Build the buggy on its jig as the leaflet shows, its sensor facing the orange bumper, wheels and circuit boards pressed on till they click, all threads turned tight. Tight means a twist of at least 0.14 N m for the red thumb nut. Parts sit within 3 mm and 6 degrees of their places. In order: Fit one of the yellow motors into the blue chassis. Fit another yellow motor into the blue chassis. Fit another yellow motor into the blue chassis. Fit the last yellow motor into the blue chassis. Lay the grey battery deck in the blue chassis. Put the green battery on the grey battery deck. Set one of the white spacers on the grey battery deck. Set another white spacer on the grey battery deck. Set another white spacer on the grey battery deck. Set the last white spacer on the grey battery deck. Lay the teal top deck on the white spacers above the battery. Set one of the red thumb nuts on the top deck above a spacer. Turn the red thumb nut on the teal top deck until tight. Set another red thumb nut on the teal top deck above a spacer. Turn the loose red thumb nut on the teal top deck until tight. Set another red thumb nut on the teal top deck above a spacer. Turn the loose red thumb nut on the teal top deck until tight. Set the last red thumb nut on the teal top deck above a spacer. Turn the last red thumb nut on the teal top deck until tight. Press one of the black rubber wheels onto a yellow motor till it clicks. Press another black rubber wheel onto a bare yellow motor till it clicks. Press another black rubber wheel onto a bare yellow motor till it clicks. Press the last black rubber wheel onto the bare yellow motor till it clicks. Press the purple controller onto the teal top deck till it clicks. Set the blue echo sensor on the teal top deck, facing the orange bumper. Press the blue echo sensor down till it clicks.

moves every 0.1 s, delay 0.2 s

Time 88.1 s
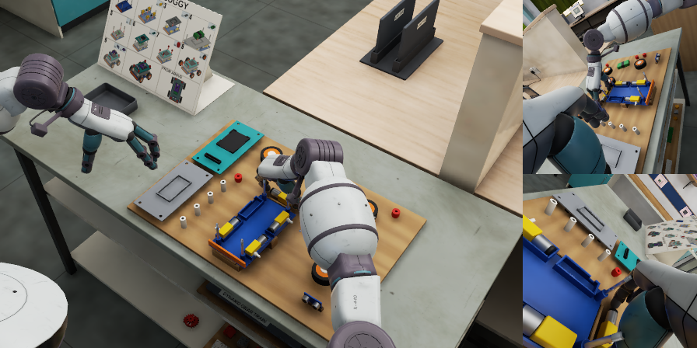C547 R506782493513598516423500563045t521513654i522603655m508554593e535741360 L418737475500600500401500487119t521514652i530370654m506370654e288729469

Rt501504500i500495500
hold
Ri500500499
Ri501496499m500500499
Rt501510499i501491499m500500496
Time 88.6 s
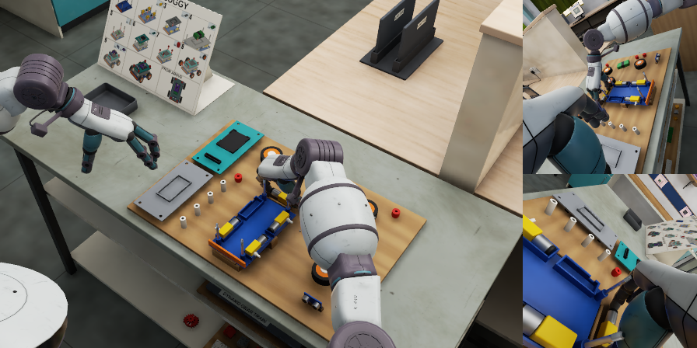C547 R506782493513598516423500563040t521516654i521599655m508554593e535741360 L418737475500600500401500487119t521514652i530370654m506370654e288729469

Rt501515498i501486499
Rm500500496
Rt501516498i501486499m500500496
Rm500500496
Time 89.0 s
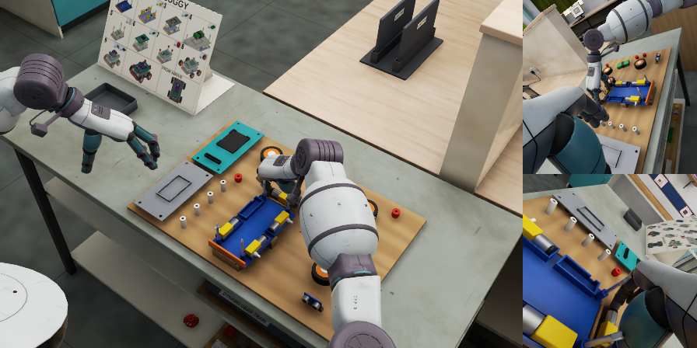C547 R506782493513598516423500563038t521517653i522597654m508554590e535741360 L418737475500600500401500487119t521514652i530370654m506370654e288729469

Rm500500496
Ri502486498m500500496
hold
Rm500500496
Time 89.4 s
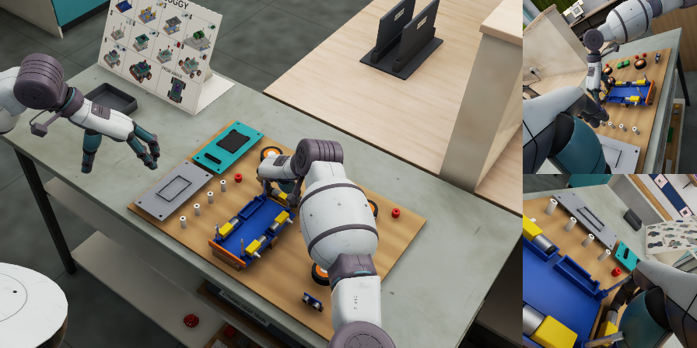C547 R506782493513598516423500563038t521518653i521596655m508554584e535741360 L418737475500600500401500487119t521514652i530370654m506370654e288729469

hold
R500499500
R500496500m500501498
R500489500
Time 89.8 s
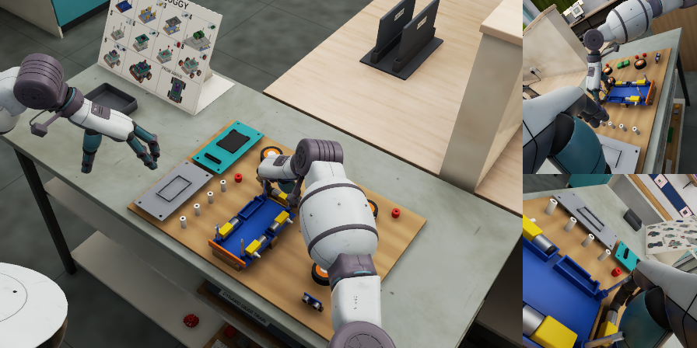C547 R506782493513598516423500563038t521517653i521596655m508554580e535741360 L418737475500600500401500487119t521514652i530370654m506370654e288729469

R500480500
R500473500
R500469500e499483503
R500467500e499480502
